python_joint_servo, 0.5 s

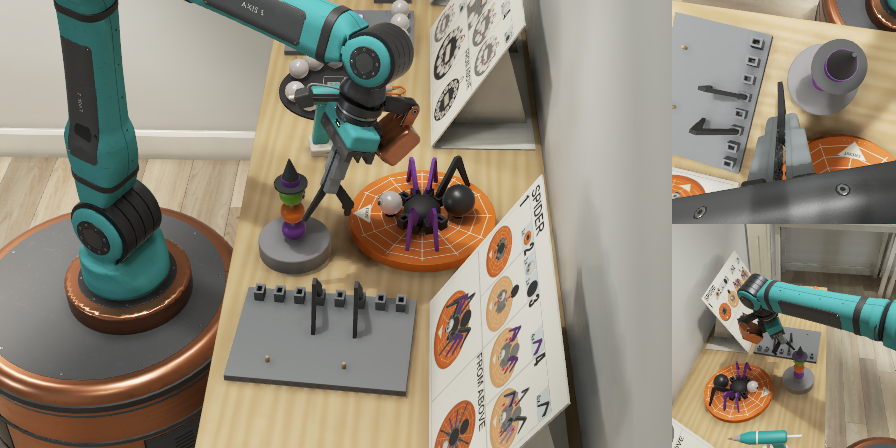R joints 21 -1 100 -16 94 -49, 543 -255 978, -31 -18 -93, -48 88 -1, 5. Camera 798 -1572 2042, -14 75 -65, 99 16 -3
arm.servo_j([0.372, -0.009, 1.745, -0.286, 1.632, -0.853])
arm.gripper.move(0.005)

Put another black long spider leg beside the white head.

arm.servo_j([0.261, 0.020, 1.719, -0.033, 1.693, -0.102])
arm.gripper.move(0.000)
